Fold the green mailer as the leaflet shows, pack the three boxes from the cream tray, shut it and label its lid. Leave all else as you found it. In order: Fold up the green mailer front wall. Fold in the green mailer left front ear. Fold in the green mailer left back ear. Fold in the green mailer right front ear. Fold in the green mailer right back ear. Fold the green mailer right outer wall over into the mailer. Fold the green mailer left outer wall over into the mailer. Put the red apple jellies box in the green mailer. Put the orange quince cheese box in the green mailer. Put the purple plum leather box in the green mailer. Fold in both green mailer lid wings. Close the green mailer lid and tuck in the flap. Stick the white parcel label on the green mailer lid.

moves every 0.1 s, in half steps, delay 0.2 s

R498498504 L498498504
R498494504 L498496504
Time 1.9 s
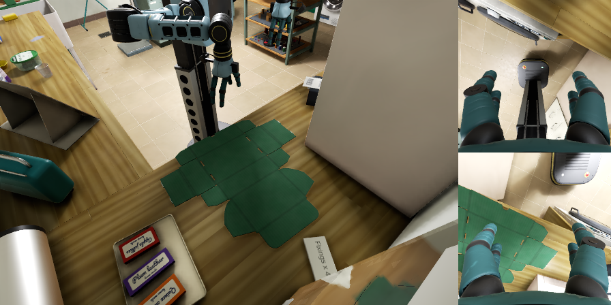C549 R493625427500600500549500587112t519434631i519566631m481566631r481434631e418568442 L552612506500600500452500413112t519566631i519434631m481434631r481566631e571576578

R498484504e501488498 L498486504e499486497
R499470502e501474498 L499470502e501472498
R499454502e501456498 L499454502e501454498
R498440504e501446498 L498440504e499444497
R498428504e503442499 L498428504e499436497
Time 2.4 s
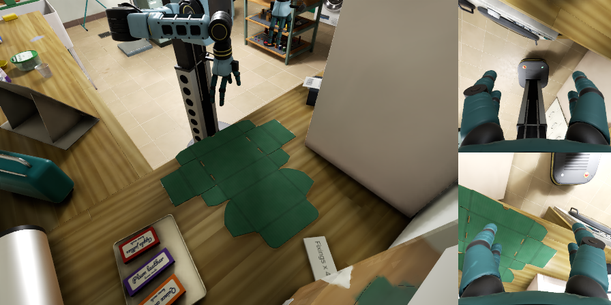C549 R494623427500600500548500587112t519434631i519566631m481566631r481434631e418566442 L552610506500600500452500413112t519566631i519434631m481434631r481566631e571574578

R498428504e501442498 L498430504e499436497
R498432504e501444498 L498434504e499438497
R498438504e501444498 L498440504e500440500
R498440504e501444498 L500438504e500440500
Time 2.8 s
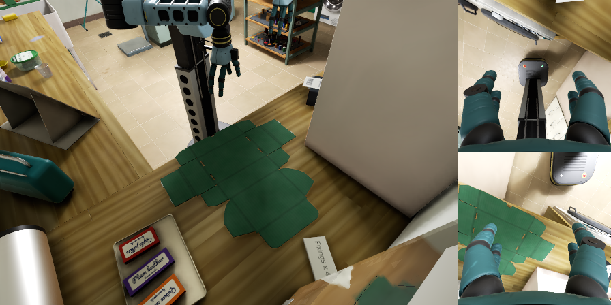C549 R494613427500600500548500587112t519434631i519566631m481566631r481434631e418557442 L552600506500600500452500412112t519566631i519434631m481434631r481566631e571564578

R498438504e501442498 L500438504e498440499
R498442504e501444498 L500442504e501442498
R498442504e501444498 L498442504e499442497
R498442504e501444498 L498442504e499444497
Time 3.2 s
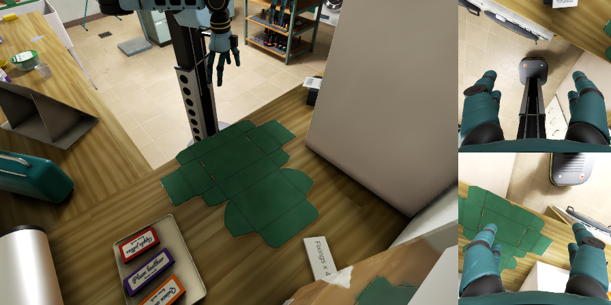C549 R494603427500600500548500587112t519434631i519566631m481566631r481434631e418547442 L552590506500600500452500413112t519566631i519434631m481434631r481566631e571554578

R499442502e501444498 L499444502e499444497
R497450501e501446498 L499452502e500448500
R497464503e501456498 L498466504e500458500
hold
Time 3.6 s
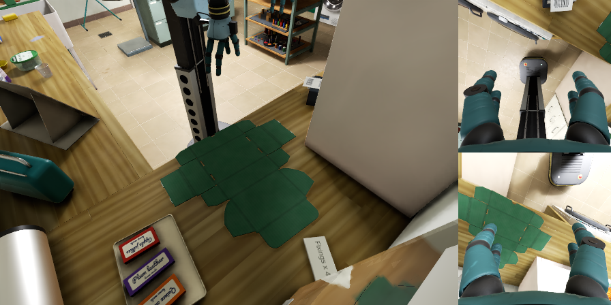C549 R494593427500600500548500587112t519434631i519566631m481566631r481434631e418537442 L552581506500600500452500413112t519566631i519434631m481434631r481566631e571545578

L498492504
hold
hold
R499498502
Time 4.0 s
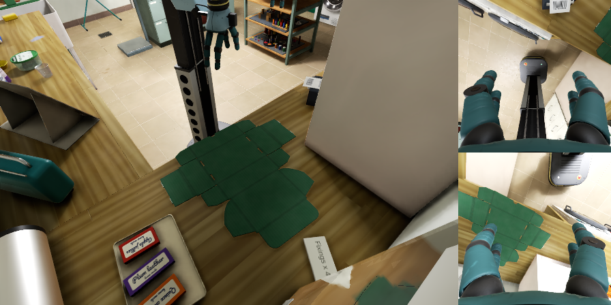C549 R493589427500600500548500587112t519434631i519566631m481566631r481434631e418532442 L552577506500600500452500413112t519566631i519434631m481434631r481566631e571540578

R500504504501496498500
R504520510505488498500e504524491
R512540518509474495500e504550484
R525562529514460493500e510580476
R542578545515442489500e527592470
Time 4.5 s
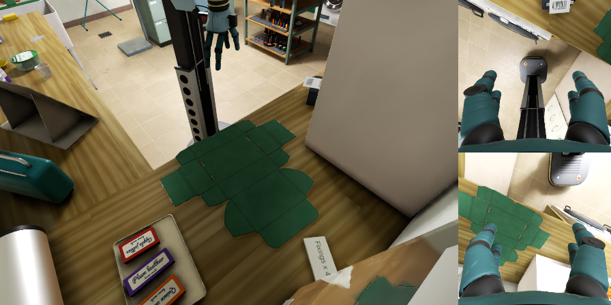C549 R494590427500600501548499588112t519434631i519566631m481566631r481434631e418532442 L552576506500600500452500413112t519566631i519434631m481434631r481566631e571540578

R563590569516424487500
R584590592512406486500e573606465
R598584611506392485500e596590466
R602570621499382487500e613570470
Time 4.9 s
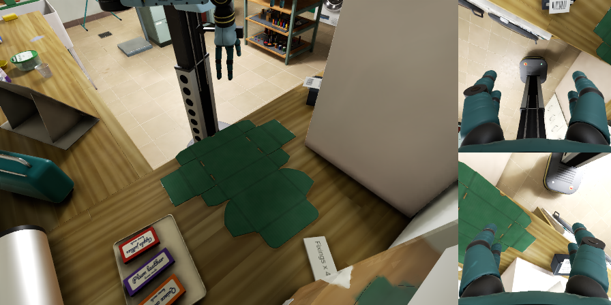C549 R500602433504599510520489597112t519434631i519566631m481566631r481434631e421546437 L552576506500600500452500413112t519566631i519434631m481434631r481566631e571540578

R597556622489378489500e626544476
R582542611482382491500e627520485
R566530592479394494500e620498492
R549522570478412495500e598486497
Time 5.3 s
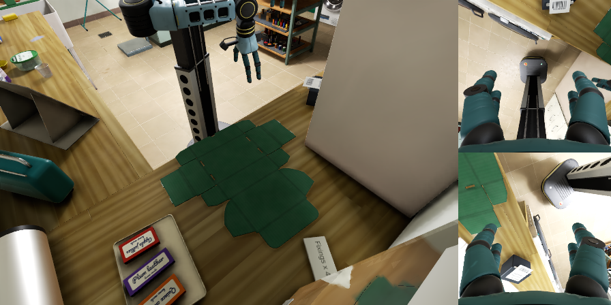C549 R516615451503599514458488590112t519434631i519566631m481566631r481434631e438559432 L552576506500600500452500413112t519566631i519434631m481434631r481566631e571540578

R532514548479434498500e575482500
R517508528486458498500
R507502514
hold
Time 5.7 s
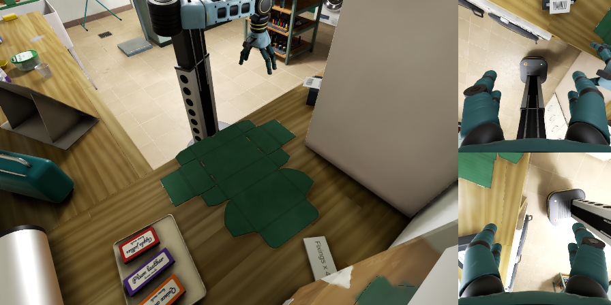C549 R525620464500600503417498556112t519434631i519566631m481566631r481434631e456558431 L552577506500600500452500413112t519566631i519434631m481434631r481566631e571540578

hold
hold
hold
hold
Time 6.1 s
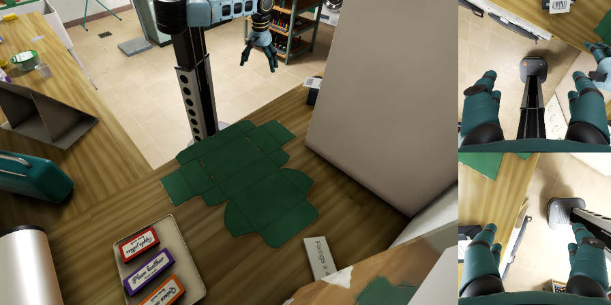C549 R526620465500600500412500548112t519434631i519566631m481566631r481434631e458558431 L552576506500600500452500413112t519566631i519434631m481434631r481566631e571540578

R498498504
R498496506
hold
R498496506
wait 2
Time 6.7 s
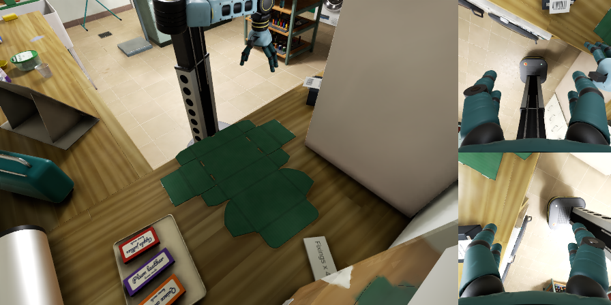C549 R526620465500600500412500548112t519434631i519566631m481566631r481434631e458558431 L552576506500600500452500413112t519566631i519434631m481434631r481566631e571540578

hold
B501497498
B503490493
B507481486
B510471480
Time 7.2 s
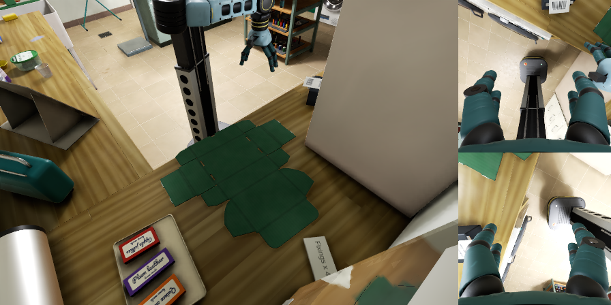C549 R526620465500600500412500548112t519434631i519566631m481566631r481434631e458558431 L552576506500600500451500413112t519566631i519434631m481434631r481566631e571540577

B513462474
B515454468
B517449463
B518444460
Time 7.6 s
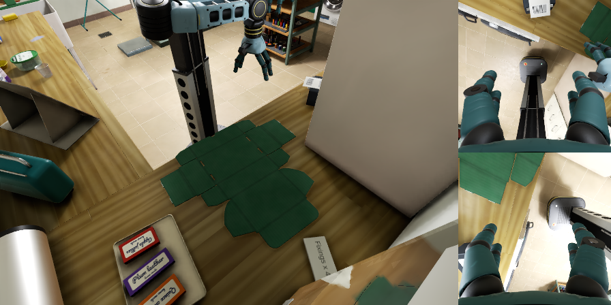C549 R519620451500600500415500553112t519434631i519566631m481566631r481434631e449558420 L548576491500600500447500415112t519566631i519434631m481434631r481566631e570540560

B519440458
B519438457
B519438456
B519439457
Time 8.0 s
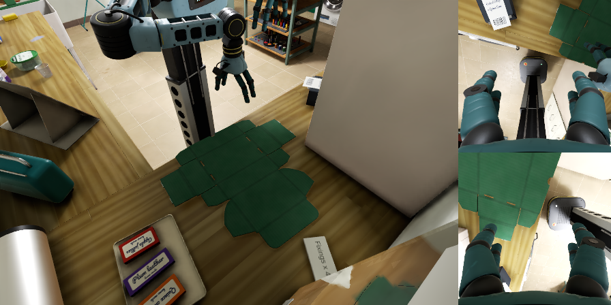C549 R499620418500600500423500563112t519434631i519566631m481566631r481434631e428558399 L532576453500600500436500423112t519566631i519434631m481434631r481566631e564540525

B519441458
B518445461
B516450465
B514457470
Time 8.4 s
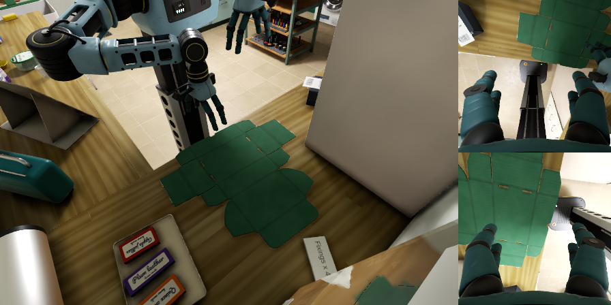C549 R477620391500600500430500572112t519434631i519566631m481566631r481434631e402558379 L514576423500600500428500430112t519566631i519434631m481434631r481566631e553540486

B511465476
B509474482
B506484488
B503493494
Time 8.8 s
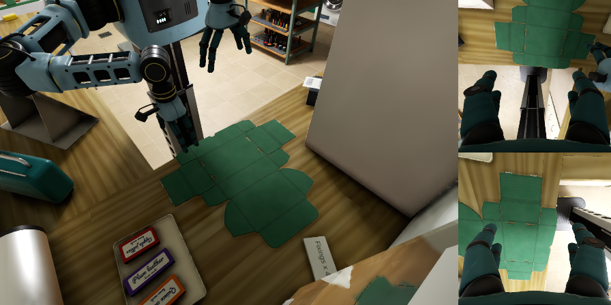C549 R456620370500600500437500578112t519434631i519566631m481566631r481434631e382558366 L496576398500600501422500438112t519566631i519434631m481434631r481566631e543540460

hold
hold
hold
hold
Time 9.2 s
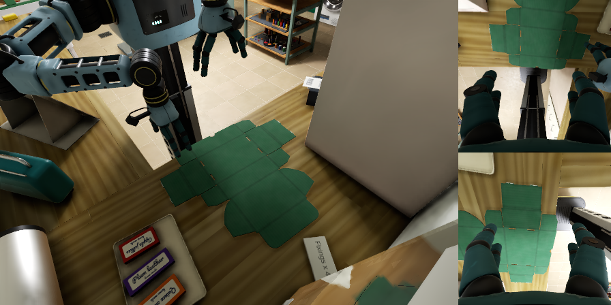C549 R453620367500600500439500579112t519434631i519566631m481566631r481434631e378558363 L493576395500600500421500439112t519566631i519434631m481434631r481566631e540540454

hold
hold
hold
hold
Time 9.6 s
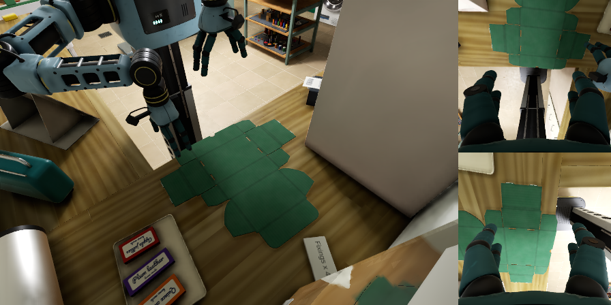C549 R453620368500600500439500579112t519434631i519566631m481566631r481434631e377558363 L493576395500600500421500439112t519566631i519434631m481434631r481566631e539540453

R506532481503504503500 L518522509500486500500e509494510
R507568455505508504500 L532546511502470501500e521498523
R509596435509510506500 L544566514503458499500
R510604428509510506500 L550572514503454499500
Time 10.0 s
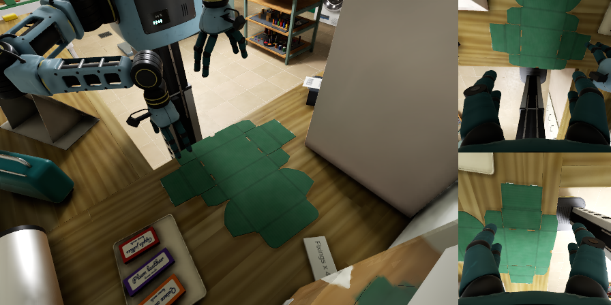C549 R454622366499600501439499579112t519434631i519566631m481566631r481434631e378558363 L494578395500600500423500436112t519566631i519434631m481434631r481566631e540539454

R509596435506510507500 L552574515503452499500
R507580447505508504500 L552574517503452499500
R503552467501506503500 L551574518503452499500
L549572518503452499500
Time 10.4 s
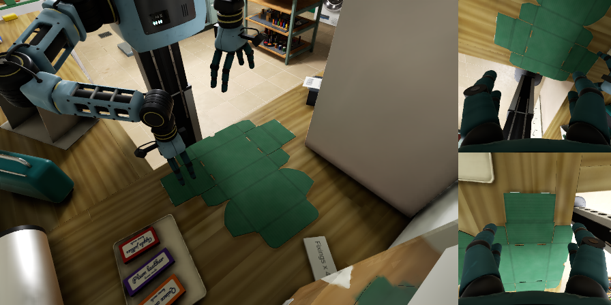C549 R455637356496600506444493582112t519434631i519566631m481566631r481434631e383563363 L501588396500600502439502421112t519566631i519434631m481434631r481566631e544542458

R500508496 L549572518503452499500
L550574516503452499500
L550574514503452499500
L552574515503454499500
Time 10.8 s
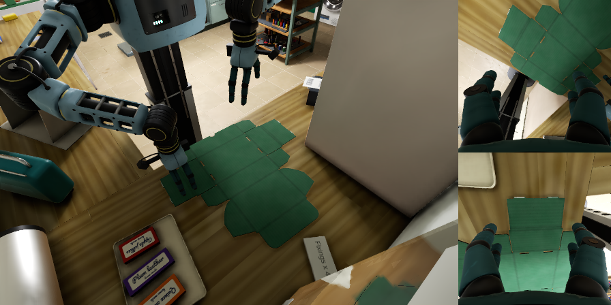C549 R455643352495600507446491584112t519434631i519566631m481566631r481434631e386566363 L511602399500600504466504406112t519566631i519434631m481434631r481566631e548547463

L552572515503452499500e512544524
L552574517503454499500e511544526
L550574516503452499500e508542523
L550574516503452499500e507530520
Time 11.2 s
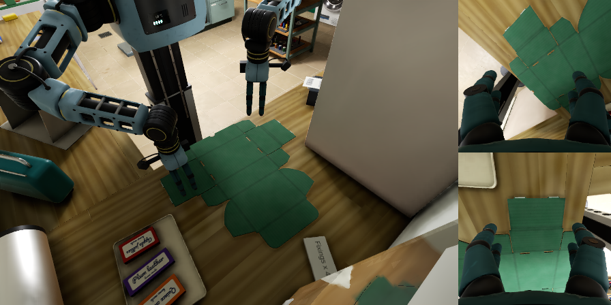C549 R456643351495600507446492584112t519434631i519566631m481566631r481434631e386566363 L518613400499600505489505401112t519566631i519434631m481434631r481566631e551553467

L550574516503452499500e505530519
L550572516501452498500
L550574516501454498500
L550574516503454499500
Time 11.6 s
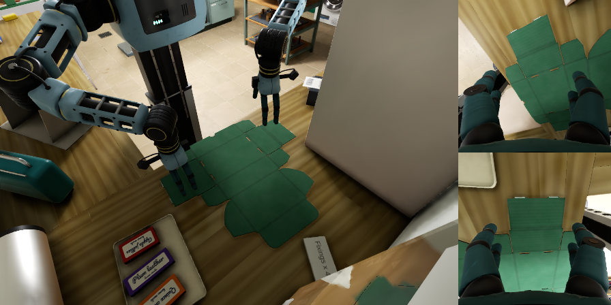C549 R456643351495600507446492584112t519434631i519566631m481566631r481434631e386566363 L527626403497600507519507402112t519566631i519434631m481434631r481566631e552559471

L550574514503454499500
L548568515503454499500
L534550512501466498500
hold
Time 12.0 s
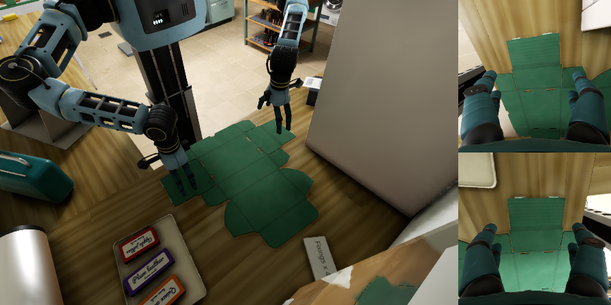C549 R456643351495600507446492584112t519434631i519566631m481566631r481434631e386566363 L535639405496600508544509411112t519566631i519434631m481434631r481566631e553564474

hold
hold
hold
hold
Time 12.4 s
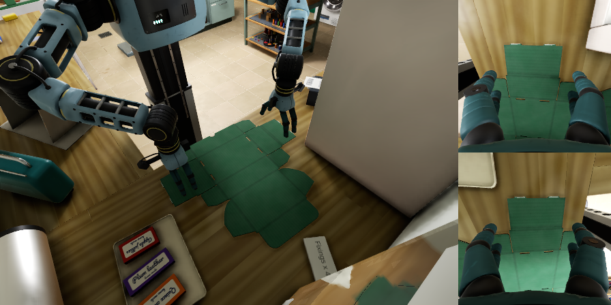C549 R456643351495600507446492584112t519434631i519566631m481566631r481434631e386566363 L539644406495600507554509417112t519566631i519434631m481434631r481566631e552567475

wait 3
L498498504
hold
L498498504
hold
hold
R499526502 L498528504
R501552503 L498554504
R501568503 L498566504
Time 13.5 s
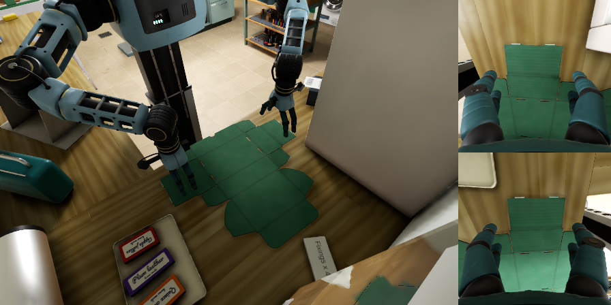C549 R456643351495600507446492584112t519434631i519566631m481566631r481434631e386566363 L539643406496600507554508417112t519566631i519434631m481434631r481566631e552567475

R501566503500500500500 L499558502
R499556502 L499550502500500500500
R498546504 L499546502
R498530504 L498534504
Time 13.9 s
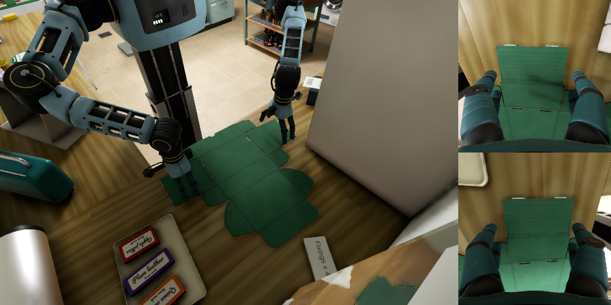C549 R456654351495600507446491584112t519434631i519566631m481566631r481434631e389570363 L539653406495600507554509417112t519566631i519434631m481434631r481566631e551571473

R498516504
hold
hold
hold
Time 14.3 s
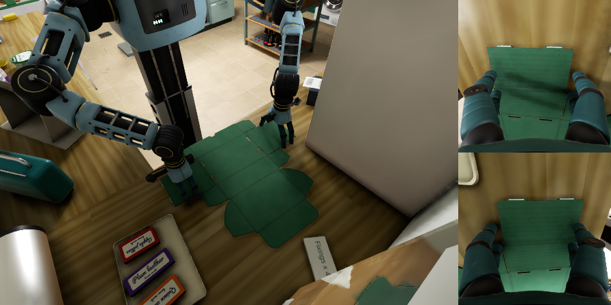C549 R456659352495600507446491584112t519434631i519566631m481566631r481434631e390572364 L539658406495600507554509417112t519566631i519434631m481434631r481566631e549573472

hold
R491498501502496501500 L485498511500498500500
R485496500502492501500 L470496520500494500500
R478496500502490501500 L458496528500490500500
R476496501500490500500 L453496531502490501500
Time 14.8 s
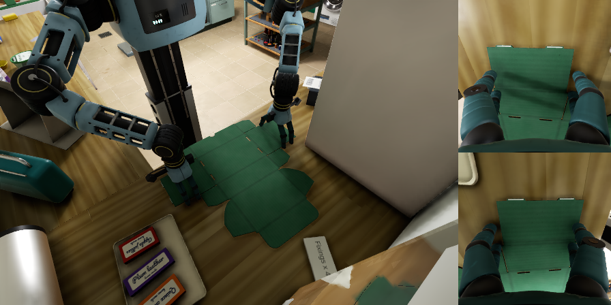C549 R456659352495600507445492583112t519434631i519566631m481566631r481434631e390572364 L538659406496600507555508417112t519566631i519434631m481434631r481567631e549573472

R478498502500490500500 L458498528502490501500
R482498501500492500500 L468498521
L481500514499496502500
R496498500 L493498508r500499500
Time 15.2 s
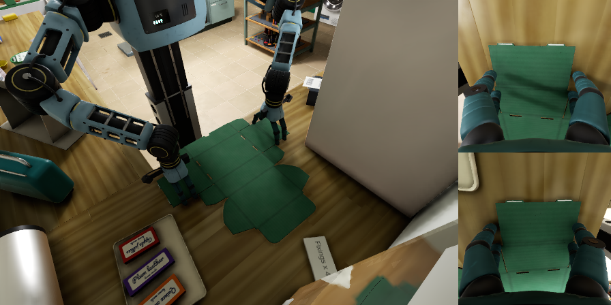C549 R453658351495600507441491581112t519434631i519566631m481566631r481434631e387571364 L532658410495600507559508419112t519566631i519434631m481434631r481567631e550573475

R497488501 L498490504r500499501
R499476502 L499476502r500498501
R500452500 L500452500r500499500
R502436501 L500436500
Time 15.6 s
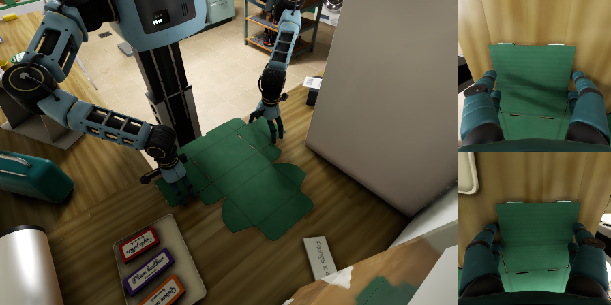C549 R451658351495600507439491579112t519434631i519566631m481566631r481434631e386571364 L529658412494600507560509421112t519566631i519434631m481434631r481567631e551573477

R500444500 L500446500r500501500
L501468503r500501500
L499488502
hold
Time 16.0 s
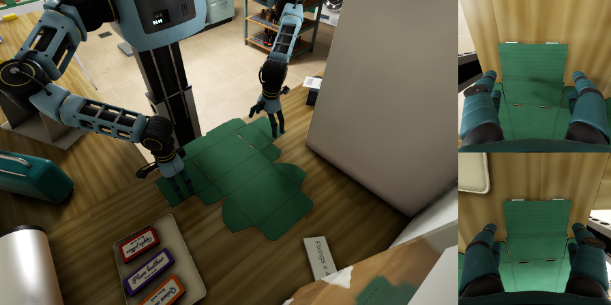C549 R451650351495600507439491579112t519434631i519566631m481566631r481434631e384568364 L530650411495600507560509421112t519566631i519434631m481434631r481566631e553570478

hold
R501498503
hold
hold
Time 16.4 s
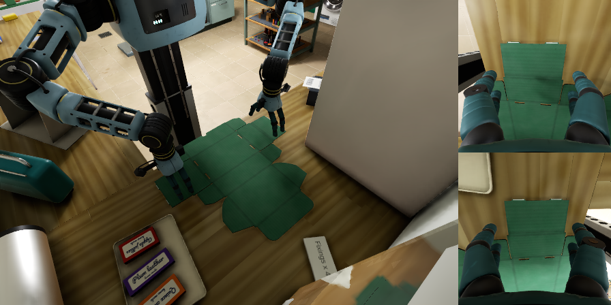C549 R451648351495600507439491579112t519434631i519566631m481566631r481434631e384567364 L530648411494600507560509421112t519566631i519434631m481434631r481566631e553570478

R500498511496500498500t500503501i500496502m500496502r500505502 L493500486t500497501i500505502m500505502r500495502
R503498520493500495500t500511504i500484505m500484505r500517505 L487500469499500497500t500489504i500517505m500517505r500483505
R503498529490500494500t500505500i500496500m500496500r500505500 L481502456t500495500i500504500m500504500r500495500
R504498534490500492500 L479502451497500497500i500500498m500500498r500500498
R503498536490500492500t500499498i500504497m500504497r500497497 L479502451t500501498i500497497m500497497r500504497
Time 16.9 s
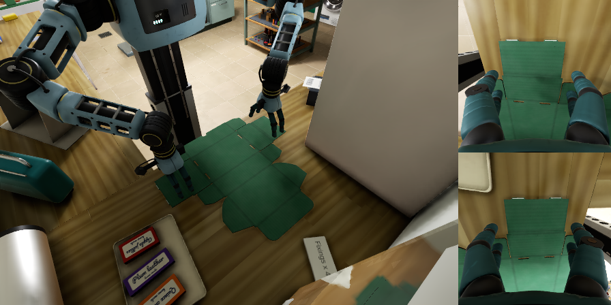C549 R451648352495600506439493579108t519437632i519561633m481561633r481439633e383567364 L529648409494600507560509421108t519562632i519439633m481439633r481561633e552570476

R504498538490500492500t500502499i500500498m500500498r500500498 L480504453494500498500t500498499i500501498m500501498r500500498
R506498539490500492500t500504499i500498499m500498499r500503499 L481504456t500496499i500503499m500503499r500497499
R505498541490500492500t500504500i500496500m500496500r500504500 L481504456495500496500t500496500i500504500m500504500r500496500
R505498541490500492500t500505500i500496500m500496500r500505500 L482504458t500496500i500505500m500505500r500495500
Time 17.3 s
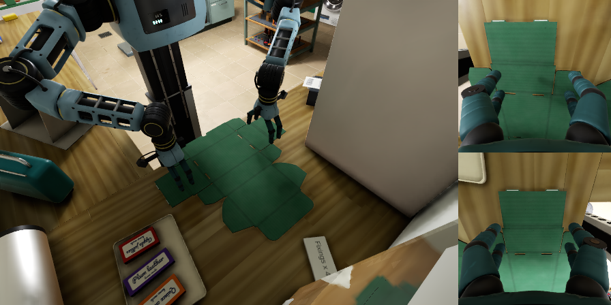C549 R452648357500600500439500579103t519441631i519560632m481560632r481441631e381567364 L525649401496600506560507421102t519559631i519441631m481441631r481560631e548571468

R506498543490500492500t500505500i500496500m500496500r500505500e496498500 L482504460497500497500t500495501i500507501m500507501r500494501
R505498545489500491500t500505500i500496500m500496500r500505500 L481506462496500498500t500484501i500524501m500524501r500476501
R507496546489500491500t500505500i500496500m500496500r500505500 L483506463496500498500t500496500i500504500m500504500r500496500
R506498548490500492500i500496500m500496500r500505500 L482506465496500498500t500498499i500501499m500501499r500499499
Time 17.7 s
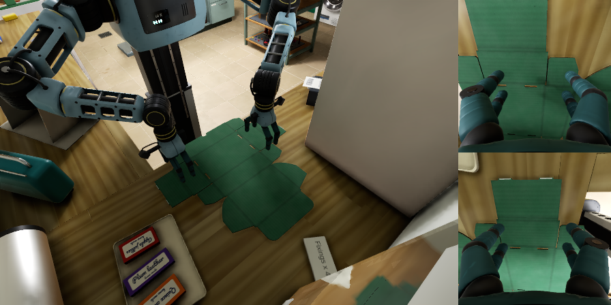C549 R453648362504600495439506579094t519446631i519556631m481556631r481445631e379567365 L523650395497600504561505421093t519555631i519445631m481445631r481555631e543572462

R506498548490500492500t500505500i500496500m500496500r500505500 L483506467494500498500t500497499i500505499m500505499r500496499
R506498548490500492500i500496500m500496500r500505500 L482506469t500498499i500500499m500500499r500499499
R506498550490500492500t500505500i500496500m500496500r500505500 L483506472495500496500t500491500i500514499m500514499r500487499
R508498551490500492500i500496500m500496500r500505500 L483508474t500499500i500501500m500501500r500500499
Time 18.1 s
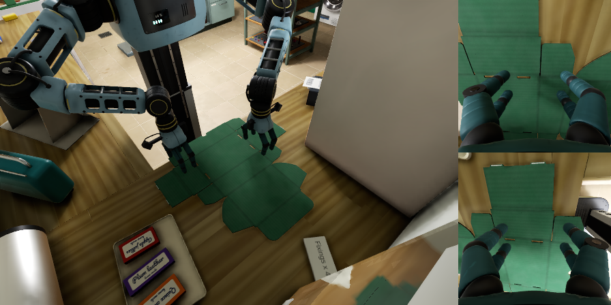C549 R455648370509599488440515578083t519452631i519551631m481551631r481451631e378568365 L520651387498600503560503420075t519546631i519455632m481455632r481546632e539573457

R508500551490500492500t500505500i500496500m500496500r500505500 L484510476i500498500m500498500r500501500
R509498551490500492500i500496500m500496500r500504500 L488518482
R507498552490500492500t500505500i500496500m500496500r500505500 L489524489
R509498553490500492500i500496500m500496500r500504500 L490532494498500499500
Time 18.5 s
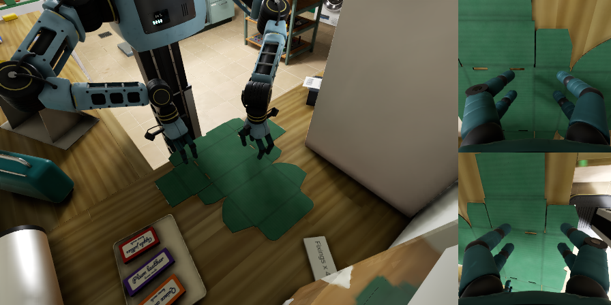C549 R456648378514598482441522577073t519457631i519547631m481547631r481457631e379570366 L517652382500600501560501420066t519542631i519461631m481461631r481541631e534574453

R508500555489500491500t500505500i500490500m500490500r500505500 L491536496
R508502555489500491500i500496500m500496500r500505500 L493532497
R508506559489500491500t500505500i500495500m500495500r500505500e533530505 L494522498
R509518568487500490500i500495500m500495500r500505500e544540509
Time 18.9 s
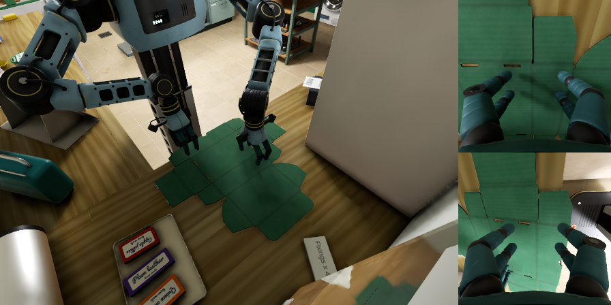C549 R457648386518596477442529576063t519462631i519541631m481541631r481462631e382574366 L515657380500600501560501420070t519543631i519457631m481457631r481542631e530576451

R512532576485500490500t500504500r500505500e557550514 L497510501r500501500
R514544572486500488500t500503500i500495500m500495500e579532506 Lr500501500
R511552558487500488500r500503500e608498494
R510554530t500509498i500486497m500486497r500513497e601478489
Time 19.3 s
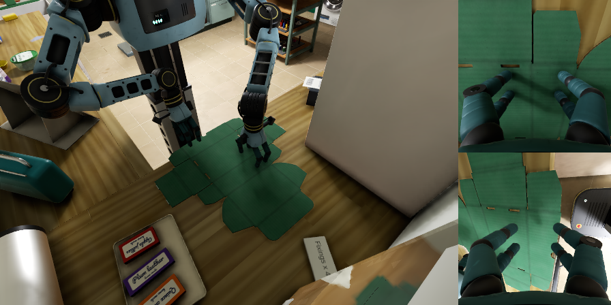C549 R459649394522593471443537574053t519467631i519536631m481536631r481467631e388580367 L515659380500600500561500420070t519543631i519457631m481457631r481542631e528577450

R509550504t500501500i500497500m500497500r500501500e575476491 Lr500502500
R515534480r500498500e539480494
R521516470t500496501
R517504474
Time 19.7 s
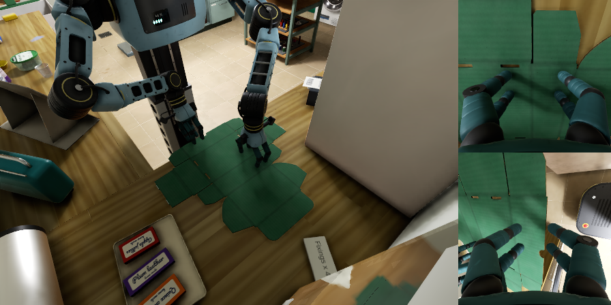C549 R461659403528589464446545571037t519473630i519527630m481527630r481475630e403580367 L515659380500600500560500420070t519543631i519457631m481457631r481542631e528577450

R510500485
hold
Li500499500r500503501
hold
